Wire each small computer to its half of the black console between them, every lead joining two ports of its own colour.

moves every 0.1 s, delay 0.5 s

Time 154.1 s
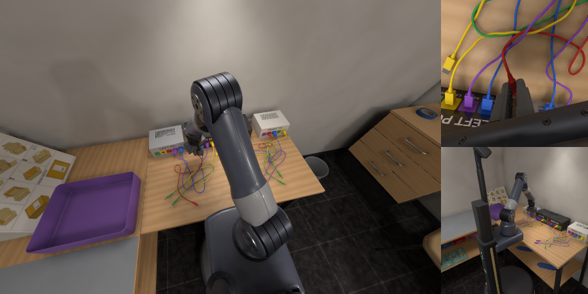C553 R465674369493599511421501438010e498549319 E488553

R500505503
R501501500500500500500
hold
R501499499
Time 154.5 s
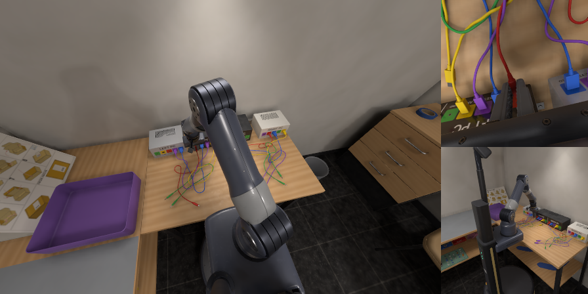C553 R463678378497599515403501476010e496555323 E488553

hold
hold
hold
hold
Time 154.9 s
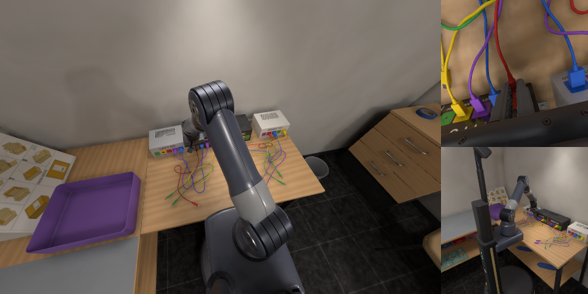C553 R463680380497599515402501478010e495557325 E488553

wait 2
R500501501
R500503502
R500503502
R500502502
R501502503500501501500
R501502503
R500501503500500500500
R500500503
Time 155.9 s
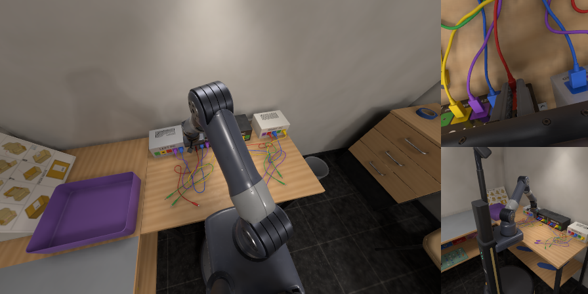C553 R463681380497599515402501478010e494558326 E488553

R500499504
R500498504
R500499504
R499499505
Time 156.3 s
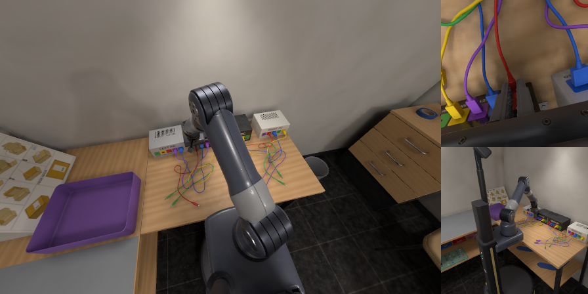C553 R463682382497599515402500479010e494560327 E488553

R499499506
R499499507
R499499508
R498499509
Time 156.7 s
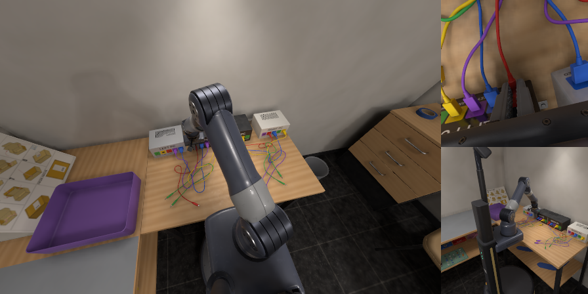C553 R462682383497599514402500478010e494561328 E488553

R499499509
R498499509
R498499511
R498499512
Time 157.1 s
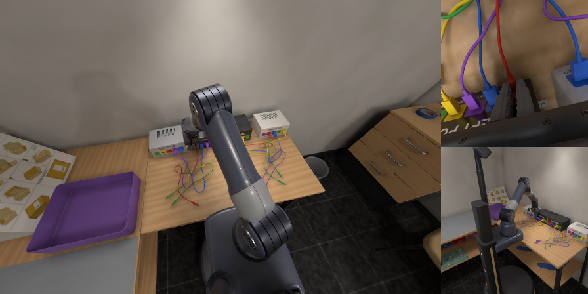C553 R462682385497599513402500478010e494562329 E488553

R500500501501500501500
R500500501502500501500
hold
hold
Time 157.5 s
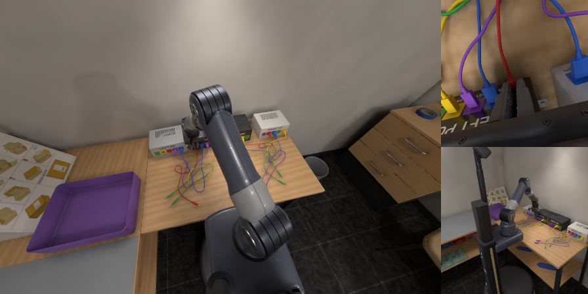C553 R462682386498599512402500478010e494563330 E488553

hold
hold
R500499501502500501511
R501498500
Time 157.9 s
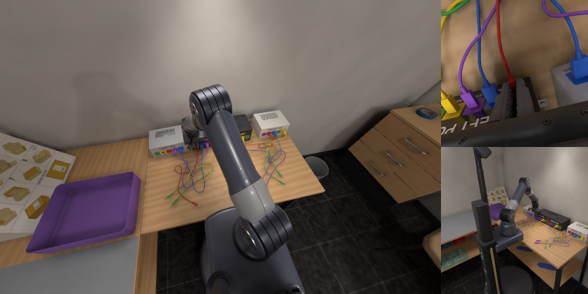C553 R462682385497599513402500478010e494562329 E488553

hold
R501498498
R502490494
R504481488500502500517
R512477477500508500500
R522481470500514500500
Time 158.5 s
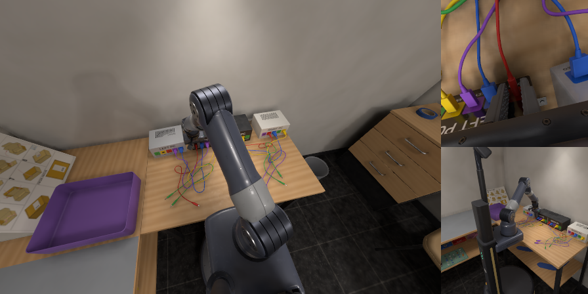C553 R462682385497599514402500478021e494562329 E488553

R536488478500516500500
R549494491500517500500
R554499501499517500500
R551503504499517500500
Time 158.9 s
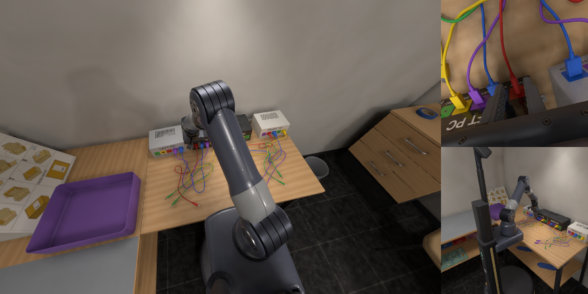C553 R463677381497599514402500481034e495558326 E488553

R538511506500513500500
R522517507500507500500
R510516506500503499500
R503512504
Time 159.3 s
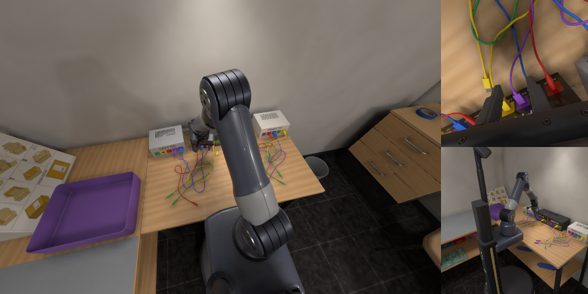C553 R480672375500599515400500506038e503548320 E488553

R500506502
hold
hold
hold
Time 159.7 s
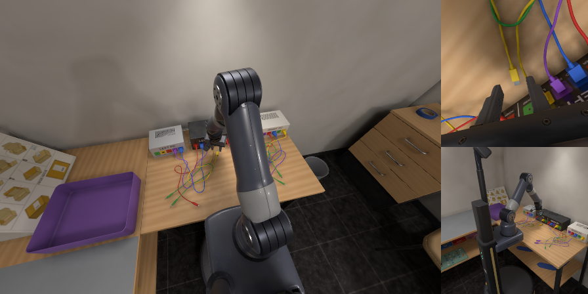C553 R494678377502599513402499522038e510549324 E488553

R500500498500500500485
R500502497500499500500
R500503495499497501500
R501503495499497501500
R501503495500498500500
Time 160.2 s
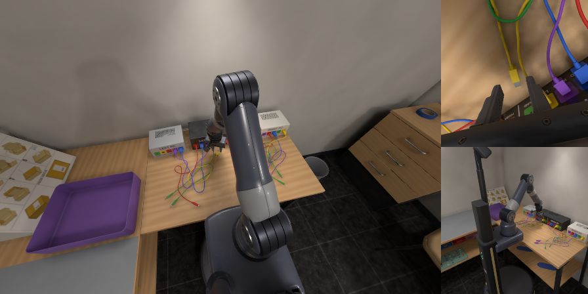C553 R494680378503599514403500522038e509552327 E488553

R500504495500498500500
R500504495499497500500
R501503495499497500500
R501503495500497500500
